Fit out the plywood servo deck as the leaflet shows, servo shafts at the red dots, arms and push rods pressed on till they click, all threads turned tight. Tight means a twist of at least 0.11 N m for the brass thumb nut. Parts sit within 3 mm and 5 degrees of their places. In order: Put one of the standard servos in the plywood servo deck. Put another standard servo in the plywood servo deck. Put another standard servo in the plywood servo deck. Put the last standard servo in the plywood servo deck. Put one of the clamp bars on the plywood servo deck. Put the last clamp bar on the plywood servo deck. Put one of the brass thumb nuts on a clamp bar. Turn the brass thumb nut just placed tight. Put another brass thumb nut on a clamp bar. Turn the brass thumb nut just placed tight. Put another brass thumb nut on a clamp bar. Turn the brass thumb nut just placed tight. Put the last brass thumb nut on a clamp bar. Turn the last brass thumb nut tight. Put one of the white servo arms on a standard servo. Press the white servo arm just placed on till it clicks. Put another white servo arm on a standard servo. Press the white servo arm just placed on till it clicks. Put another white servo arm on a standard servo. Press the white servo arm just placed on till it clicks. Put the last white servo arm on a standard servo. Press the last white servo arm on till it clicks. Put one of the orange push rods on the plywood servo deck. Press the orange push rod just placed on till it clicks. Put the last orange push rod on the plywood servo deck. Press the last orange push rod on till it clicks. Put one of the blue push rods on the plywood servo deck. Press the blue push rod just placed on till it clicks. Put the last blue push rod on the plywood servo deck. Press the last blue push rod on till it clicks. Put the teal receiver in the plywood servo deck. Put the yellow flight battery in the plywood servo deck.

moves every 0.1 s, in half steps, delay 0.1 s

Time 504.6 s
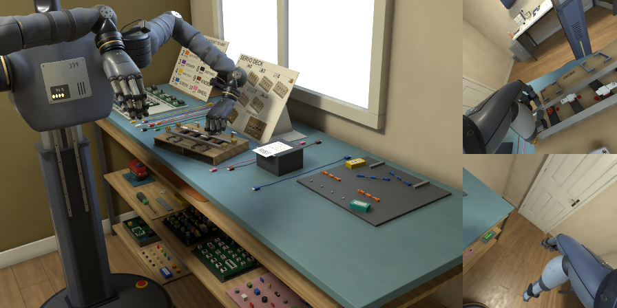C523 R442590550500600499553500415096t515488623i521606624m504606625r487607622l472604602e365542521 L483664684497600496565505575001t517466606i519443607m507456565r490458557l479459552e447570728

L496516502502502501500
L500508500
hold
L500500500
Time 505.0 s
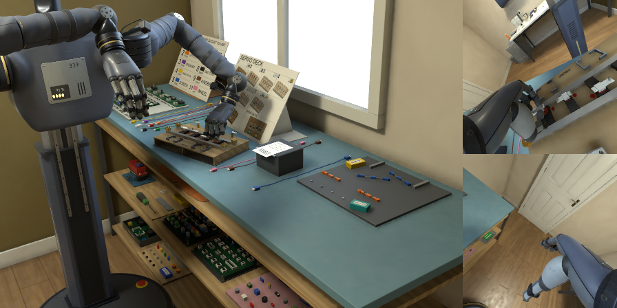C523 R442590550500600499553500415096t515488623i521606624m504606625r487607622l472604602e365542521 L483667684497600496567505574001t517466606i519443607m507456565r490458557l479459552e449572727

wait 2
L499500502496506500500
L497502501493510500500
L498502499493512500500
L500502500493512500500
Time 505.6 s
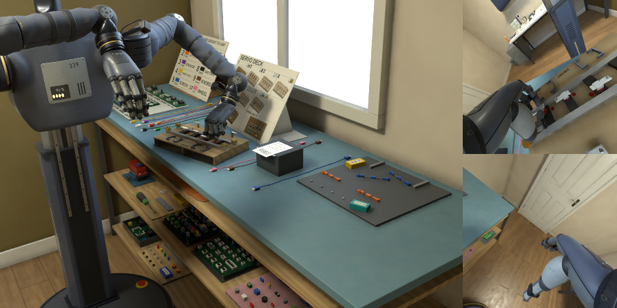C523 R442590550500600499553500415096t515488623i521606624m504606625r487607622l472604602e365542521 L483667684496600494569507572001t517466606i519443607m507456565r490458557l479459552e449572727

hold
L498500499497502501500t501498500r500499500
hold
hold
